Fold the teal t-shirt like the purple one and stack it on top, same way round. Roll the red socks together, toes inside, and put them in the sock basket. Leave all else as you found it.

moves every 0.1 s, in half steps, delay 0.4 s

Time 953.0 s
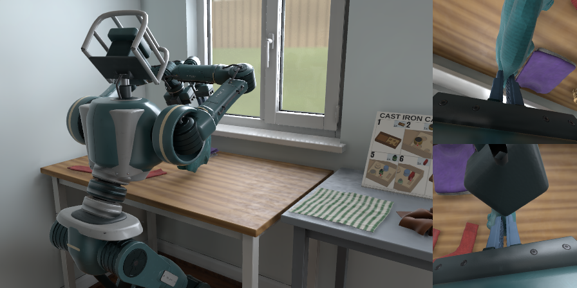C514 R473573635532588536588487455007e522529581 L488573667524595518412514545007e403538667

hold
hold
hold
R504496500499492498500 L495496504501494497500
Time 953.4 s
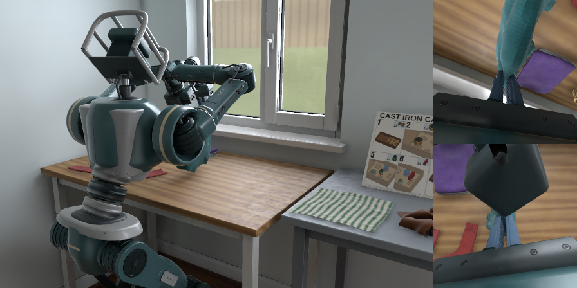C514 R473573635532588536588487455007e522529581 L488573667524595518412514545007e403538667

R508492499498486496500 L490494508500486496500
R510490498500482496500 L487490510500482496500
R511490500500482494500 L487490510498480496500
R513490501498480494500 L485490511498480494500
R513490501498478494500 L483490511500478494500
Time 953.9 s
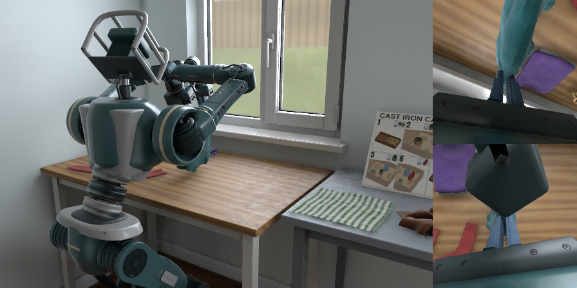C514 R473573635532588536589486457007e523529581 L488573667524595519411514544007e402538667

R514490503500478494500 L485488511500476494500
R515488505500476494500 L484488509500476494500
R516488507500474494500 L482490509500476494500
R516488507500474494500 L483490511500474494500
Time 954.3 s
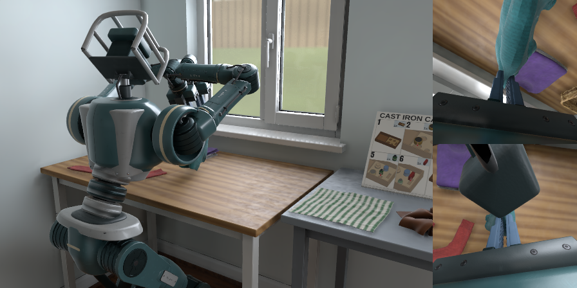C514 R476570635529587540594482470007e526529578 L485570669525594522406518530007e399537668

R518490506500474494500 L485490511500472494500e486488497
R518490508499472492500 L487490510500472494500e488486496
R517490510499470492500 L486490508499472492500
R518492512501472491500 L486490508499472492500
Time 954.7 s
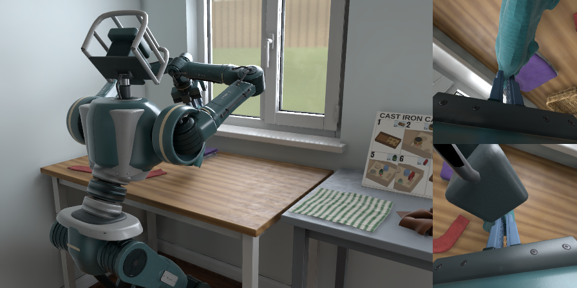C514 R479568636526586545597478488007e530531575 L481568672526593526403523513007e396536668

R518492512501470491500 L486492508500470494500
R519492514501470493500 L488494507501468493500
R519492516505470491500 L490492508505468491500
R518492518507468491500 L490492508507468491500
